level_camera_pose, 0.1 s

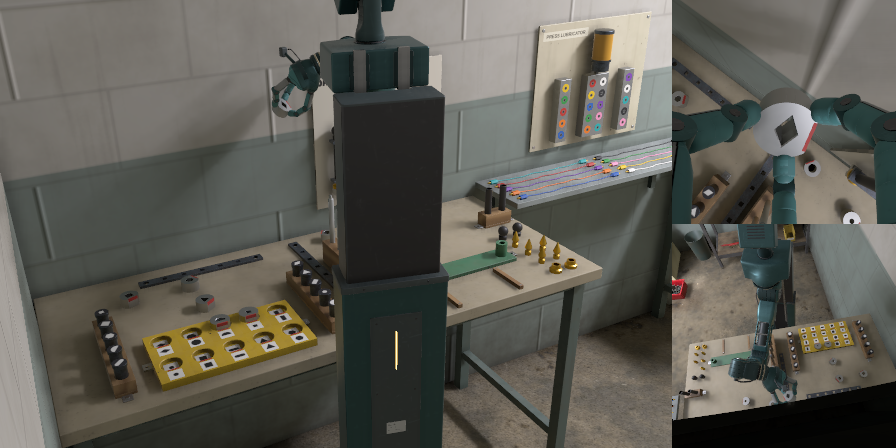R -166 532 1990, -58 76 30, 73 32 60, 43, tips 0 -28 152, 27 15 152, -26 15 152. Base. Camera 990, -1 42 91, 100 3 0
R458633747442576530573532560043t500500500i500500500m500500500 B500500500

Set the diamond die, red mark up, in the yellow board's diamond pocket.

R440630742435570529560523577028t500525489i468485483m532485483
